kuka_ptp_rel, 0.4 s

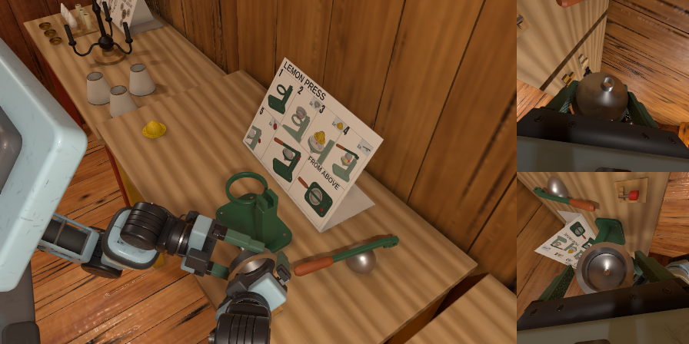R joints 82 43 -37 118 -101 71 137, 525 -112 232, 41 70 -58, -83 2 -56, 110. L joints 59 -7 -37 120 6 -76 -67, 525 -80 233, 77 -58 -27, 33 -1 94, 85. Torso joints 421. Base. Camera 366 -482 927, 28 64 -72, 91 -41 0

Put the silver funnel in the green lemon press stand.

R: PTP_REL {A1 0.24, A2 -0.60, A3 -0.36, A4 0.02, A5 -0.60, A6 0.10, A7 0.55}
L: GRIP(74.9)
